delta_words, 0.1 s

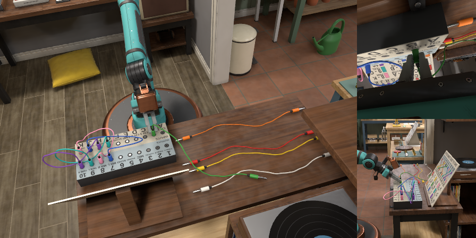R -144 853 724, 22 59 -78, 96 0 27, 13. Camera 1726, -4 74 67, 100 6 0

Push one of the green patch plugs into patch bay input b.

R left 1 up 1 away 2 tipaway 1 close 13
